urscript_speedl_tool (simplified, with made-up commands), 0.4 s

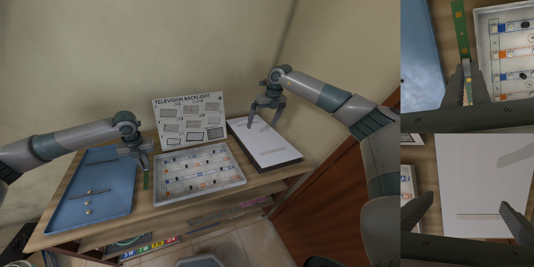R 328 437 571, 0 100 0, 99 0 14, 128. L -257 532 369, -1 100 2, 97 0 26, 13. Base. Camera 610, 0 66 75, 100 0 0

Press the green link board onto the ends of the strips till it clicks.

right: speedl(in_tool([0.000, 0.002, 0.001, 0.00, 0.00, 0.00]), a=5)
right: rq_move(0)
left: speedl(in_tool([-0.061, 0.125, 0.049, 0.00, -0.04, 0.02]), a=5)
left: rq_move(255)
set_base([0.000, 0.000, 0.000])
